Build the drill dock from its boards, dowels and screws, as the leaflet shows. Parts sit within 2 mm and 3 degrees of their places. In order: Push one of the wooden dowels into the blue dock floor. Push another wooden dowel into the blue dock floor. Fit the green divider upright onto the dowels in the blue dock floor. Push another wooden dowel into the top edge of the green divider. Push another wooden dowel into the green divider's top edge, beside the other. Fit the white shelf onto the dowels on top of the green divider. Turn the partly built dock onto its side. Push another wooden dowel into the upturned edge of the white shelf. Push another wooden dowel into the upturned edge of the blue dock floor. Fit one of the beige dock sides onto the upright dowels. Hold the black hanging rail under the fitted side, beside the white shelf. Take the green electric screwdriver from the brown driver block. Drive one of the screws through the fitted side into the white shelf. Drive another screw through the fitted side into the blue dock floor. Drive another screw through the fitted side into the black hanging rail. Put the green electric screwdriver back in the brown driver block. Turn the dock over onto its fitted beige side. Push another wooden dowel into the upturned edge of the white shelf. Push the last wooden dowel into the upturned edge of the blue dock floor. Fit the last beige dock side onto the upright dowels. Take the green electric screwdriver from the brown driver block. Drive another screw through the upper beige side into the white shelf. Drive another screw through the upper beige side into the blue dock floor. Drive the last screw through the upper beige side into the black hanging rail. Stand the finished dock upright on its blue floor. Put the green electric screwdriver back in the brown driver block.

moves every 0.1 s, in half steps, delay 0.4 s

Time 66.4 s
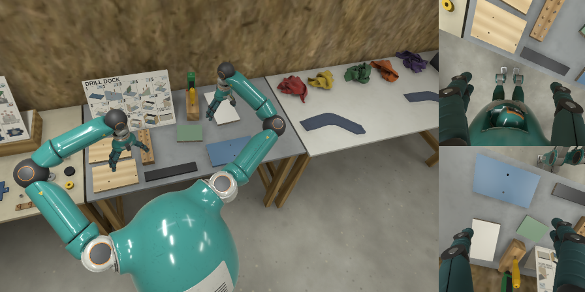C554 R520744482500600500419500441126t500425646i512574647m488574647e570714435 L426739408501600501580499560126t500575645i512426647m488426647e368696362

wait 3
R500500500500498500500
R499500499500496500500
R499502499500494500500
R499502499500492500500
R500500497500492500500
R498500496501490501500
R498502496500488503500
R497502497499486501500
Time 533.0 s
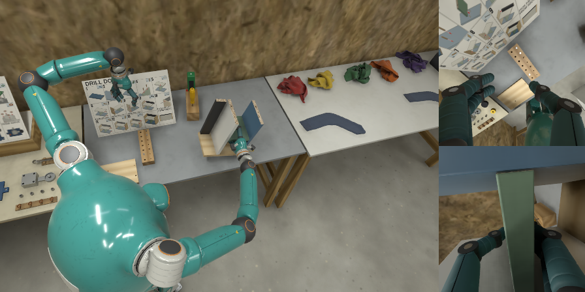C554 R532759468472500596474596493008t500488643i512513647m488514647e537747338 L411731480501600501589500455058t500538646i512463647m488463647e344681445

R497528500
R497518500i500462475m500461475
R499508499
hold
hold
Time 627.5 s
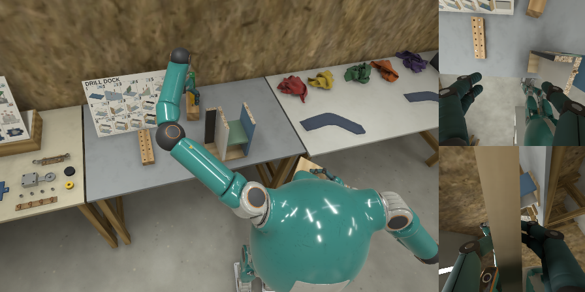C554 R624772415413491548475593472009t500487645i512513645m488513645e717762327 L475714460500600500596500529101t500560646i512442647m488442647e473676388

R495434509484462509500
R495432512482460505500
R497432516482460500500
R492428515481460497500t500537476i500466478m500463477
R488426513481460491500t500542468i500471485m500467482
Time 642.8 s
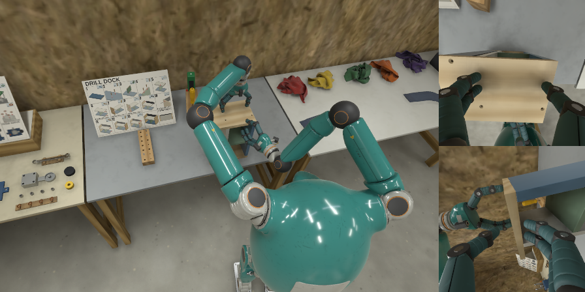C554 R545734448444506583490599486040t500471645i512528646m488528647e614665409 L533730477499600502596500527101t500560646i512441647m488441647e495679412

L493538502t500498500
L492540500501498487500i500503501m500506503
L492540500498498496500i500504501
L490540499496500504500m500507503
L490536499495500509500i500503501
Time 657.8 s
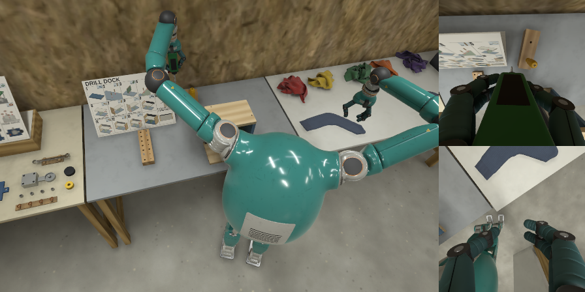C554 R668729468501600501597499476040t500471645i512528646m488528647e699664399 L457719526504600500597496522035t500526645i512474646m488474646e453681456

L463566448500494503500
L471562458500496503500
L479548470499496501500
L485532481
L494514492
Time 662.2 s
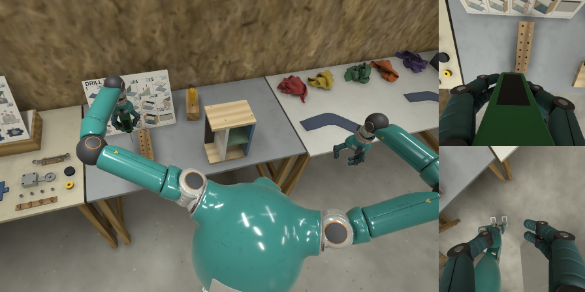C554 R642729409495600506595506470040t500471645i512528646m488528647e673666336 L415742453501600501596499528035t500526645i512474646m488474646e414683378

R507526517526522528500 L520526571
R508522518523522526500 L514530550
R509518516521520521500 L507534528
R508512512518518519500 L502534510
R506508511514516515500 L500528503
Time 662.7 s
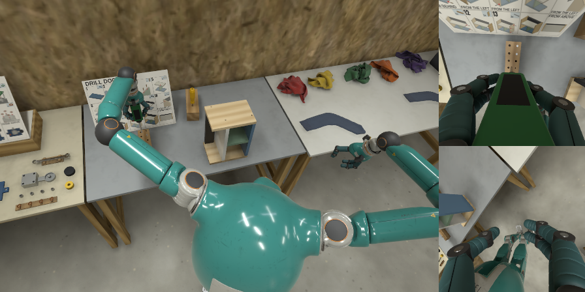C554 R642738414470591530582541459040t500471645i512528646m488528647e678676324 L421749475501600501596499528035t500526645i512474646m488474646e422687400

R502506510511512512500 L500516500
R499506510509512514500
R498504509508512515500
R497500506505510515500
R496498507505510515500
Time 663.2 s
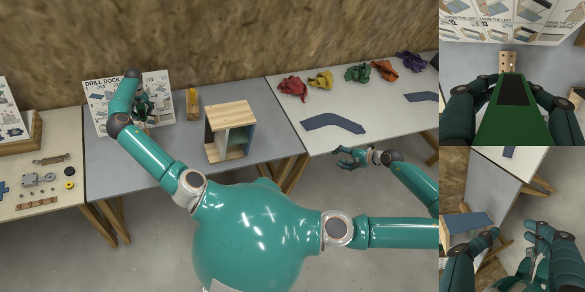C554 R644742419461576551564563455040t500471645i512528646m488528647e679682316 L423758483501600501596499528035t500526645i512474646m488474646e426692408

R495498509504510517500
R492498506502510518500
R491496508501512523500
R486496506500514527500
R483496507497516530500
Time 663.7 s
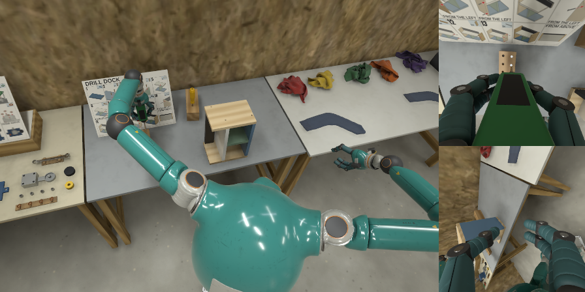C554 R643742421457567561549574454040t500471645i512528646m488528647e679683314 L423759483501600501596499528035t500526645i512474646m488474646e426692408

R483496507496516534500
R482496505492516539500
R480498504489516539500
R478498504489516539500
R480496504489514539500
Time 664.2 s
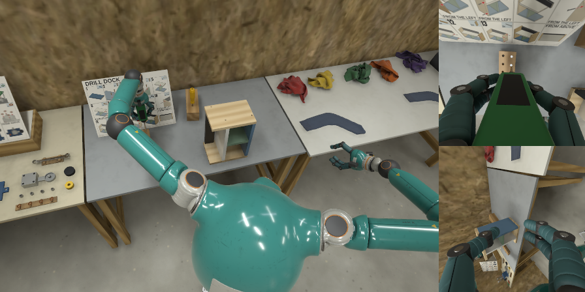C554 R639741424451556566525582449040t500471645i512528646m488528647e679684315 L423759483501600501596499528035t500526645i512474646m488474646e426692408

R483496504489512536500
R488498505489510530500
R489498506490510526500
R492498506493510523500
R492498506493508523500
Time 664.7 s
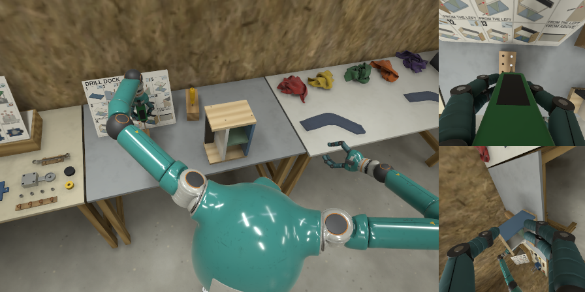C554 R634740425442542570487580441040t500471645i512528646m488528647e680684317 L423759483501600501596499528035t500526645i512474646m488474646e426692408

R493500507491508522500
R495500509493510520500
R496500507493510520500
R495500506491510522500
R495502509491510522500
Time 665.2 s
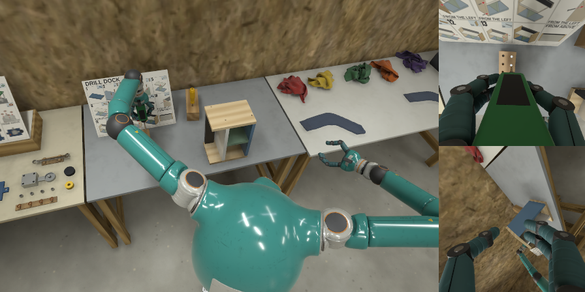C554 R630739427439534572462568437040t500471645i512528646m488528647e681685319 L423759483501600501596499528035t500526645i512474646m488474646e426692408

R495506509490510520500e501498514
R496506510490510520500
R498506511491512522500
R498510511489514525500
R496510513486514525500
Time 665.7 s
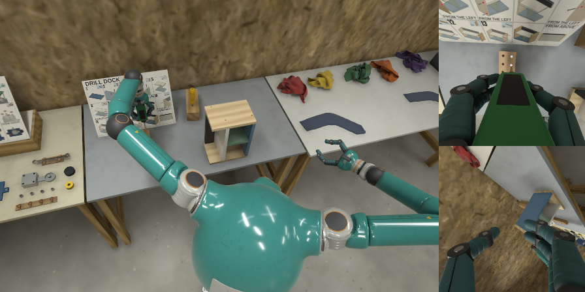C554 R629739429440527575444553436040t500471645i512528646m488528647e681687322 L423759483501600501596499528035t500526645i512474646m488474646e426692408

R495516514483514528500
R492522515482516529500
R491528516480518531500
R490532518478518534500
R485534519481518536500
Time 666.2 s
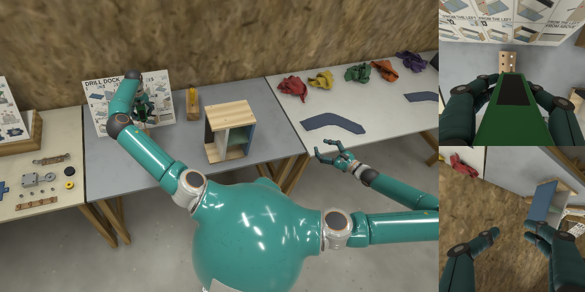C554 R628741433444523579427532439040t500471645i512528646m488528647e682688326 L423759483501600501596499528035t500526645i512474646m488474646e426692408

R483532519484520536500
R477532520485518538500e497520548
R469532520487518539500e493524556
R453540520487516539500
R437548516488514540500
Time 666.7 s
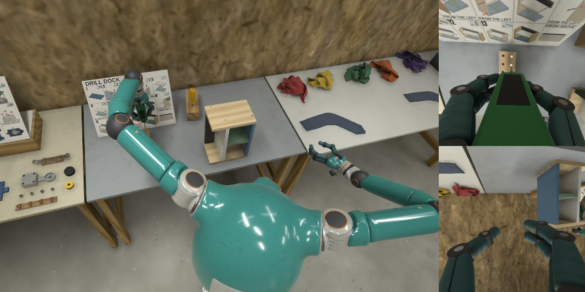C554 R625749438450521584414496449040t500471645i512528646m488528647e682693334 L423759483501600501596499528035t500526645i512474646m488474646e426692408

R418546510492510539500
R404542502496504537500
R395536494498502538500
R393532490495502539500
R392528486495504539500e451586561
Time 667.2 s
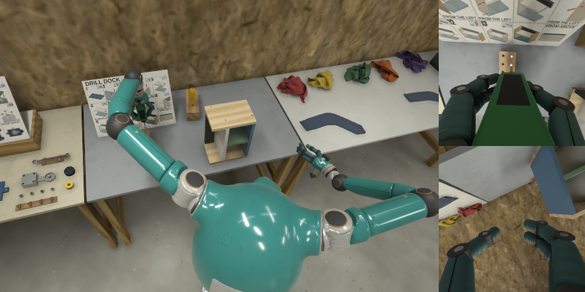C554 R614759444456515589416458466040t500471645i512528646m488528647e681702350 L423759483500600501596499528035t500526645i512474646m488474646e426692408

R391522483494506540500
R394518480491506543500
R401512479490506542500
R408506477487508542500 Lt500456474i500538482
R411500477487508542500
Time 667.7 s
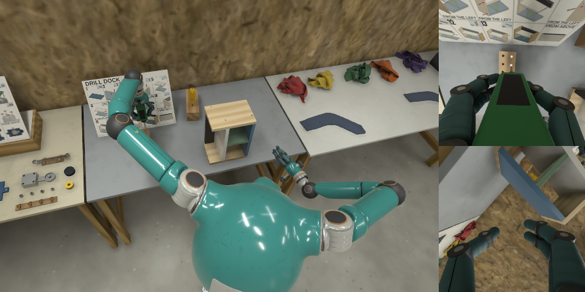C554 R586768442456503590436429471040t500471645i512528646m488528647e671725369 L423759483500600501596499528035t500526645i512474646m488474646e426692408

R418496478485510540500e426570514
R427492480484510539500
R438490485485510535500
R450492493486508528500
R462492506491506519500
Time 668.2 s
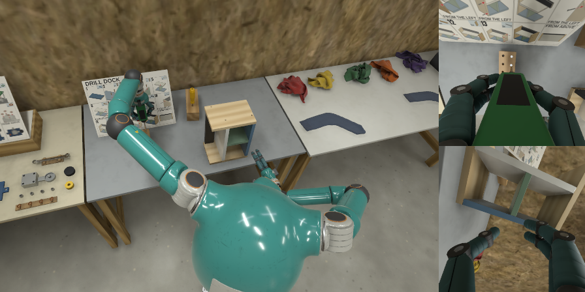C554 R559771437463496593468407483040t500471645i512528646m488528647e652750376 L423759483500600501596499528035t500526645i512474646m488474646e426692408

R470494521494504513500
R478496531
R485498532500500503500
R494500522
hold
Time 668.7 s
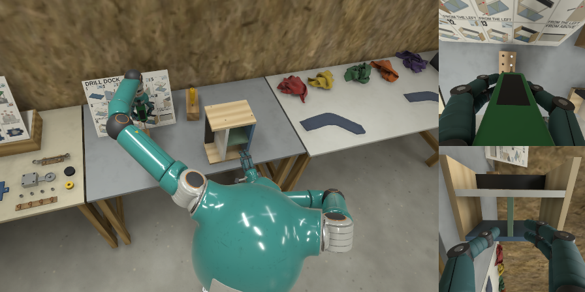C554 R544769435472499596496400497040t500471645i512528646m488528647e636763378 L423759483501600501596499528035t500526645i512474646m488474646e426692408

R501500499
hold
hold
hold
hold
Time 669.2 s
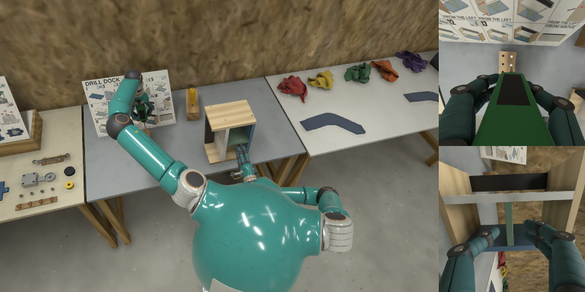C554 R541769441473499596500400498040t500471645i512528646m488528647e631763380 L423759483501600501596499528035t500526645i512474646m488474646e426692408

hold
R500500497 L501498499
R500500494 L501500499
hold
R500500500
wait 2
R498500509
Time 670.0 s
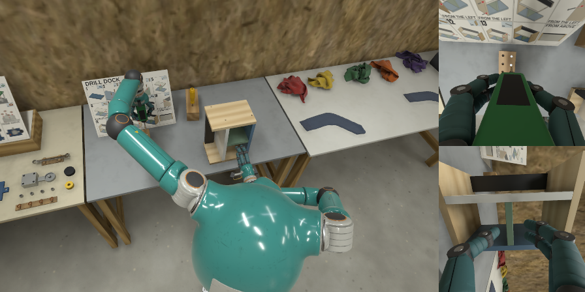C554 R541769440473499596500400499040t500471645i512528646m488528647e632763380 L423759483501600501596499528035t500526645i512474646m488474646e426692408

R493502520499500501500
R488504537
R486504549497500500500e481484524
R483502555
R483502555
R483500555
R485500553
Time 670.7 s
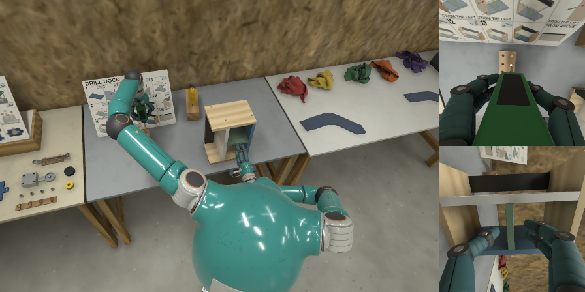C554 R539769445473499596500400499040t500471645i512528646m488528647e630762382 L423759483501600501596499528035t500526645i512474646m488474646e426692408

R486500552
R488498546
R491498535
R493500523
R496500513
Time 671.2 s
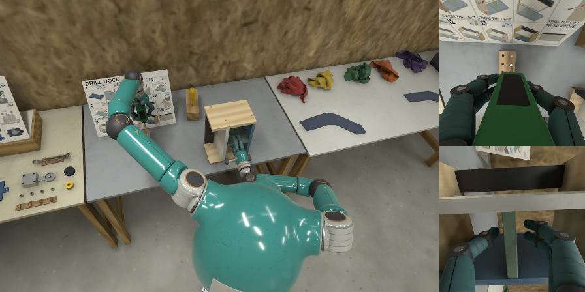C554 R534770460473500596500400500040t500471645i512528646m488528647e623759387 L423759483501600501596499528035t500526645i512474646m488474646e426692408

hold
hold
Rt500501500i500499500m500498500
Rt500505500i500495500m500495500
Rm500495500
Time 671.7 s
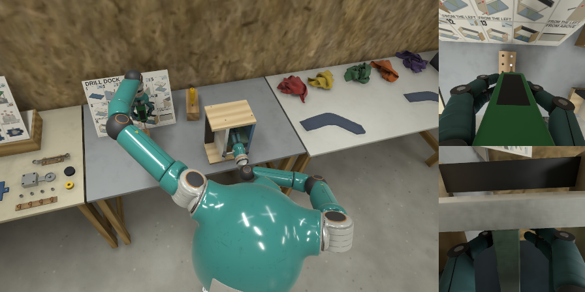C554 R532770469473500596500400500040t500471645i512528646m488528647e619757390 L423759483501600501596499528035t500526645i512474646m488474646e426692408

Rt500505500i500495500m500495500
Rt500505500i500495500m500495500
Rt500505500i500495500m500495500
Rt500505500i500495500m500495500
Rt500505500i500495500m500495500
Rt500505500i500495500m500495500
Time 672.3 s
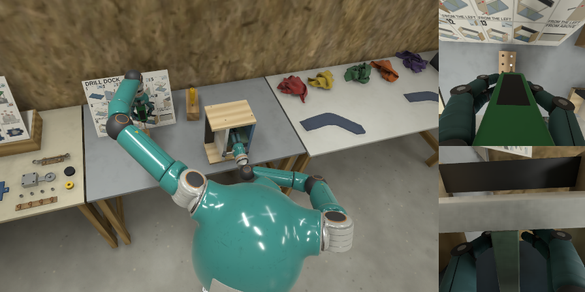C554 R532769469472500596500400500029t500476645i512523646m488523647e619757390 L423759483501600501596499528035t500526645i512474646m488474646e426692408

Rt500505500i500495500m500495500
Rt500499500i500495500m500495500
Ri500495500m500495500
Rt500504499i500498499m500498499
Rt500523490i500486494m500486494
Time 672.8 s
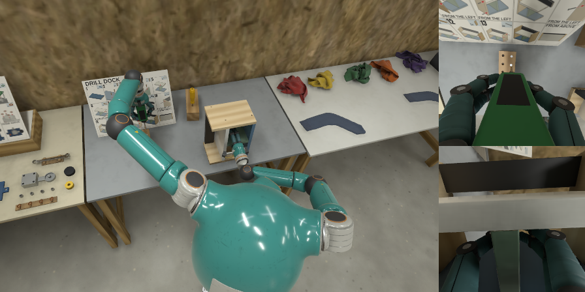C554 R532770469473500596500400500016t500483646i512516647m488516647e619757390 L423759483501600501596499528035t500526645i512474646m488474646e426692408

Rt500538477i500474486m500474486
Rt500543469i500467480m500467480
hold
Ri500467480m500466480
hold
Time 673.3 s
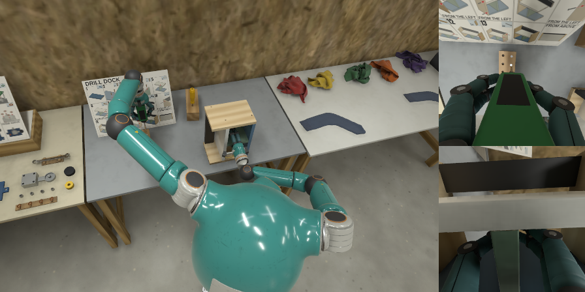C554 R532770469473500596500400500010t500485645i512512646m488512647e619757390 L423759483501600501596499528035t500526645i512474646m488474646e426692408

hold
L501490484
L501486466
L501490442
L501500423
L501504415499500499500
L501504418
L502504426
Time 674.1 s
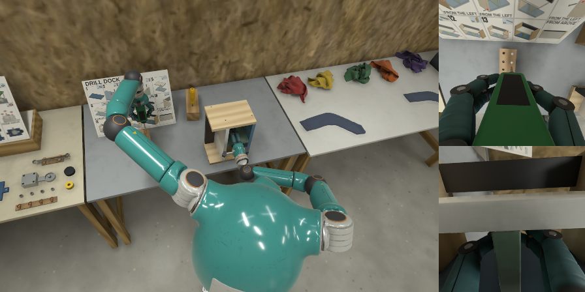C554 R532770469472500596500400500009t500486645i512512646m488512646e619757390 L423758479500600501596499528035t500526645i512474646m488474646e424691404

L502504438
L502510456
L501512474499500499500
L501508487
hold
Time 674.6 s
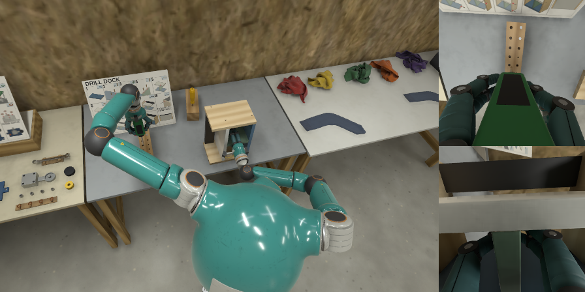C554 R532770469472500596500400500009t500486645i512512646m488512646e619757390 L423759459500600501596499528035t500526645i512474646m488474646e416685385

L500498500
hold
hold
hold
hold
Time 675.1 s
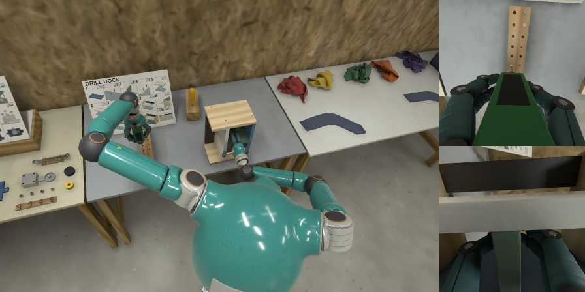C554 R532770469473500596500400500009t500486645i512512646m488512646e619757390 L424762452501600500596499528035t500526645i512474646m488474646e414684380

hold
L500496500
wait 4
L499500499
L499504499
L501506499
L501506499
L500506500
L500506500
L500504500
